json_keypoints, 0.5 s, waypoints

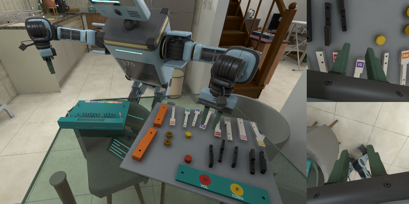R 419 -351 136, -1 0 -100, -47 -88 0, 32. L 455 495 104, 9 -5 -99, -14 -99 4, 29. Base. Camera 940 481 479, -77 -33 -55, -41 91 2
{"right": {"points": [419.8, -351.3, 256.4, 431.4, -328.5, 136.3, 406.9, -374.3, 136.5]}, "left": {"points": [444.0, 501.3, 223.1, 451.8, 470.8, 104.8, 458.8, 519.3, 102.9]}, "base": [0.0, 0.0, 0.000]}

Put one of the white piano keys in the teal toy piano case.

{"right": {"points": [419.9, -351.3, 256.4, 431.5, -328.6, 136.3, 406.9, -374.4, 136.5]}, "left": {"points": [351.4, 530.3, 181.1, 352.3, 505.5, 61.1, 348.8, 554.4, 61.0]}, "base": [0.0, 0.1, 0.000]}
